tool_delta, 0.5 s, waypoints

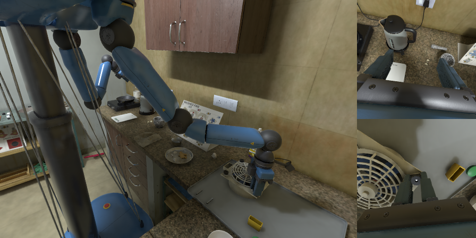R 321 505 501, 0 100 0, -7 0 -100, 21. L -370 239 1317, 53 71 47, 67 0 -75, 94. Base. Camera 1326, 1 39 92, 100 -3 0

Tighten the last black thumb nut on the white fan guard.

R501500499500500501515 L500500500 B500500500
